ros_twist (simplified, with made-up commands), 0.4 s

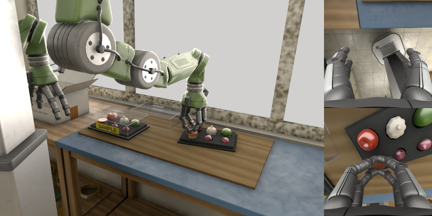R 434 -439 59, 1 -1 -100, -59 -81 0, 0, tips 18 -5 146, 18 4 146, -18 5 146, -18 -4 146. L 313 48 160, 1 -5 -100, -50 -86 3, 126, tips 18 74 147, 18 -74 147, -18 -74 147, -18 74 147. Base. Camera -479 -357 455, 94 4 -33, 4 -100 2

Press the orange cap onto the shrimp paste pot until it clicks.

right_twist: {linear: {x: -0.004, y: 0.005, z: -0.033}, angular: {x: 0.00, y: 0.00, z: 0.00}}
right_gripper: {position: 0.000}
right_thumb: {thumb_x: 0.000, thumb_y: 0.000, thumb_z: 0.000}
right_index: {index_x: 0.000, index_y: 0.000, index_z: 0.000}
right_middle: {middle_x: 0.000, middle_y: 0.000, middle_z: 0.000}
right_ring: {ring_x: 0.000, ring_y: 0.000, ring_z: 0.000}
left_twist: {linear: {x: -0.003, y: 0.003, z: 0.001}, angular: {x: 0.00, y: 0.00, z: 0.00}}
left_gripper: {position: 0.126}
left_thumb: {thumb_x: 0.000, thumb_y: 0.000, thumb_z: 0.000}
left_index: {index_x: 0.000, index_y: 0.000, index_z: 0.000}
left_middle: {middle_x: 0.000, middle_y: 0.000, middle_z: 0.000}
left_ring: {ring_x: 0.000, ring_y: 0.000, ring_z: 0.000}
cmd_vel: {linear: {x: -0.001, y: 0.000}, angular: {z: 0.000}}
